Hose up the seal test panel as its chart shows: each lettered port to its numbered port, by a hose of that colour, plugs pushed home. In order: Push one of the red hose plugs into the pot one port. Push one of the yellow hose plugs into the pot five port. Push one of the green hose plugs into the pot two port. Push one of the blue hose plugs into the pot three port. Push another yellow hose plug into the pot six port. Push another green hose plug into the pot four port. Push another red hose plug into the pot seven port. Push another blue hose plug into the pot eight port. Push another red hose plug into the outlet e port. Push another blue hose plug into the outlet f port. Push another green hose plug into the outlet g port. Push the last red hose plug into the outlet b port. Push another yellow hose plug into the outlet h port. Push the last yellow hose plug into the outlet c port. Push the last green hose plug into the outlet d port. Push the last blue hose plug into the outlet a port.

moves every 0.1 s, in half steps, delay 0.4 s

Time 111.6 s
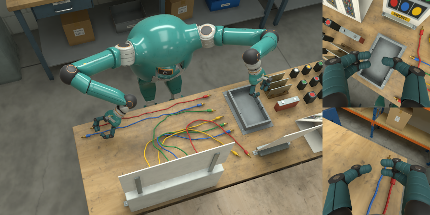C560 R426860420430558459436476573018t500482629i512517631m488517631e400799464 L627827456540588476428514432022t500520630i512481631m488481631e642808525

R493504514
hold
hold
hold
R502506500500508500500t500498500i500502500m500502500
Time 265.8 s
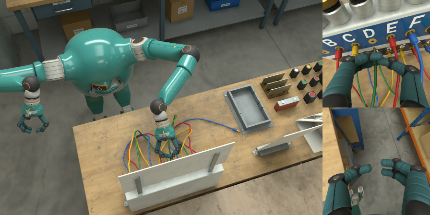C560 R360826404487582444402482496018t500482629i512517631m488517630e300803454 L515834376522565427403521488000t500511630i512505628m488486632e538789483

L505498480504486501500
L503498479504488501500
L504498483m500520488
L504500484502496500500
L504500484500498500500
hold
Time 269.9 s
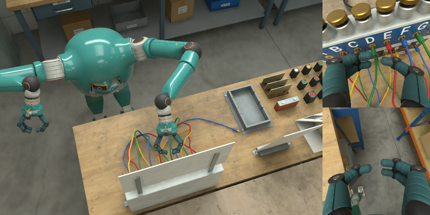C560 R361826404487582444402482496018t500482629i512517631m488517630e300803455 L514827376513565425401516497018t500518630i512483630m488482631e540789487

L501508496
L504518491
L503522489
L504520491
L503512495
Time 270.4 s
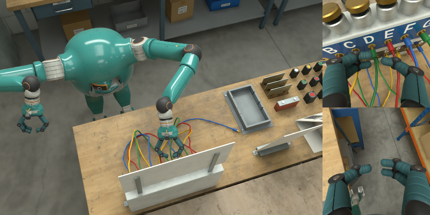C560 R360826404487582444402482496018t500482629i512517631m488517630e300803455 L515830375512565425401516498018t500518630i512483630m488482631e540790486

hold
hold
L500502500t500496499i500504500m500504500
Lt500495499i500505500m500505500
Lt500495500m500505500
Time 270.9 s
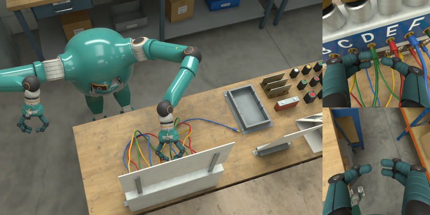C560 R360826404487582444402482496018t500482629i512517631m488517630e300803455 L516835372512565425401516498018t500518630i512483630m488482631e540792484

Li500504500m500505500
Lt500500501i500501500m500501500
Lt500497497i500504498m500504498
Lt500491494i500509496m500508496
Lt500487491i500512494m500512494
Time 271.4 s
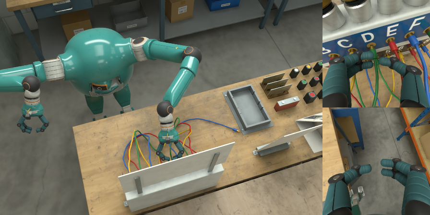C560 R360826404487582444402482496018t500482629i512517631m488517630e300803455 L516835372512565425401516498009t500513629i512487630m488487631e540792484

Lt500490494i500509496m500510495
L498500500t500504504i500494504m500498502
Lt500506505m500497502
Lt500506505
L500500498t500503502i500497501
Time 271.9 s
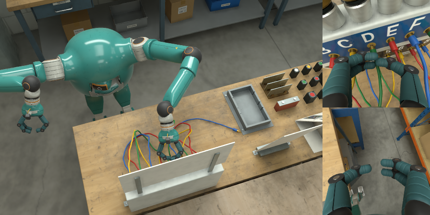C560 R360826404487582444402482496018t500482629i512517631m488517630e300803455 L516835372512565425401516498000t500507626i512497626m488492629e540792484

L502500491t500500499m500499501
L505500486t500499499
L506500484
L507498480
L507498478i500498502
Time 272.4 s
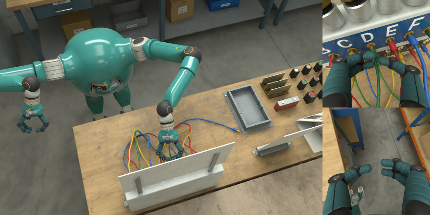C560 R360826404487582444402482496018t500482629i512517631m488517630e300803455 L516835372512565425401516498005t500512631i512490630m488489631e540792484

L508500475t500498499
L508500473i500497502m500497505
L508500473t500498499i500498502m500496505
L503502479t500496498i500502499m500499503
Lm500499502
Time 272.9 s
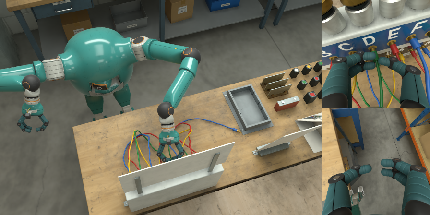C560 R360826405487582443402482496018t500482629i512517631m488517630e300803455 L517834371512565425401516498004t500513630i512491629m488492628e539793482

Li500503499
Lt500495497
L503500481m500500503
L503500487t500497498i500499500m500498503
L500500494t500501499i500495501m500494504
L500500498t500504501i500492502m500491505
Lt500505501i500492502m500491505
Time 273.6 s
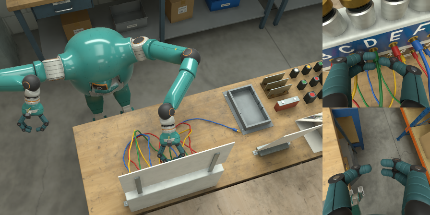C560 R360826405487582443402482496018t500482629i512517631m488517630e300803455 L517834369512565425401516498004t500513629i512491629m488492626e539793481

L501500498m500490506
L500500500m500490506
L498494515i500499500m500490506
L496486534500498500500m500491505e509484527
L503468553500490498500m500496501
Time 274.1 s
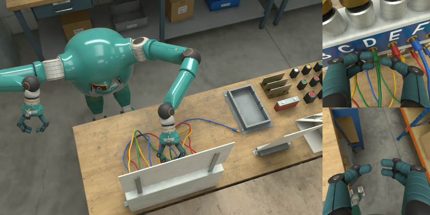C560 R360826404487582444402482496018t500482629i512517631m488517630e300803455 L517834370512565425401516498013t500517630i512484631m488489627e539793482

L514456563500482498500m500502498
L538464563499474496500m500504498
L566482558499468496500m500504498
L585500551501466496500
L592510545501466496500e519506534
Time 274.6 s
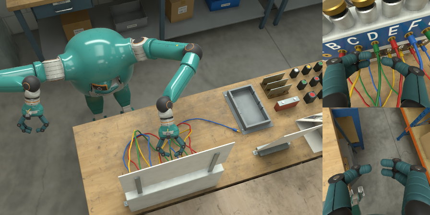C560 R360826404487582444402482496018t500482629i512517631m488517630e300803455 L517830378517564425402517493021t500518630i512483631m488479633e541790487

L595516542499466496500e517506533
L597516542499466496500
L595516542499468496500
L595518542499466496500
L593528543499466496500
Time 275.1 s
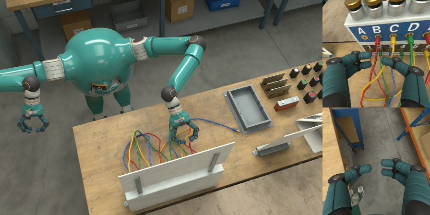C560 R361826404487582444402482496018t500482629i512517631m488517630e300803455 L537827393540563433409520465019t500518630i512483631m488483631e546790498

L589536542501470496500
L583546543501476496500e512514524
L579556544499480496500
L575564545499482496500
L571570544500482498500
